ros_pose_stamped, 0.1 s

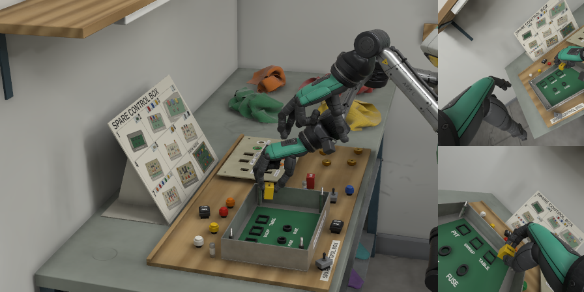R 556 197 111, 28 8 -96, 92 28 29, 18, tips 15 29 124, 24 63 125, 6 62 125, -10 42 56, -22 41 51. L 405 437 356, 0 0 -100, -100 0 0, 96, tips 15 12 123, 23 -106 124, 6 -106 125, -10 -40 66, -21 -39 60. Base. Camera 162 1782 898, 29 -88 -38, -95 -31 -2
right_pose: {position: {x: 0.5564, y: 0.1969, z: 0.1115}, orientation: {x: 0.589, y: 0.795, z: 0.117, w: 0.088}}
right_gripper: {position: 0.0183}
right_thumb: {thumb_x: 0.0148, thumb_y: 0.0291, thumb_z: 0.1244}
right_index: {index_x: 0.0239, index_y: 0.0626, index_z: 0.1250}
right_middle: {middle_x: 0.0058, middle_y: 0.0622, middle_z: 0.1252}
right_ring: {ring_x: -0.0100, ring_y: 0.0424, ring_z: 0.0562}
right_little: {little_x: -0.0216, little_y: 0.0415, little_z: 0.0513}
left_pose: {position: {x: 0.4050, y: 0.4372, z: 0.3563}, orientation: {x: 0.707, y: -0.707, z: -0.002, w: 0.001}}
left_gripper: {position: 0.0960}
left_thumb: {thumb_x: 0.0151, thumb_y: 0.0123, thumb_z: 0.1230}
left_index: {index_x: 0.0232, index_y: -0.1055, index_z: 0.1243}
left_middle: {middle_x: 0.0059, middle_y: -0.1062, middle_z: 0.1253}
left_ring: {ring_x: -0.0100, ring_y: -0.0399, ring_z: 0.0664}
left_little: {little_x: -0.0213, little_y: -0.0393, little_z: 0.0596}
base: {forward: 0.0000, left: 0.0000, turn_left: 0.000}

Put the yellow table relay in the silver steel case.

right_pose: {position: {x: 0.5648, y: 0.2141, z: 0.0911}, orientation: {x: 0.678, y: 0.720, z: 0.109, w: 0.104}}
right_gripper: {position: 0.0033}
right_thumb: {thumb_x: 0.0155, thumb_y: 0.0413, thumb_z: 0.1213}
right_index: {index_x: 0.0226, index_y: 0.0575, index_z: 0.1242}
right_middle: {middle_x: 0.0056, middle_y: 0.0566, middle_z: 0.1232}
right_ring: {ring_x: -0.0104, ring_y: 0.0419, ring_z: 0.0566}
right_little: {little_x: -0.0210, little_y: 0.0406, little_z: 0.0521}
left_pose: {position: {x: 0.4054, y: 0.4369, z: 0.3562}, orientation: {x: 0.707, y: -0.707, z: -0.001, w: 0.001}}
left_thumb: {thumb_x: 0.0150, thumb_y: 0.0120, thumb_z: 0.1231}
left_index: {index_x: 0.0226, index_y: -0.1057, index_z: 0.1242}
left_middle: {middle_x: 0.0055, middle_y: -0.1062, middle_z: 0.1253}
left_ring: {ring_x: -0.0105, ring_y: -0.0399, ring_z: 0.0664}
left_little: {little_x: -0.0208, little_y: -0.0389, little_z: 0.0598}
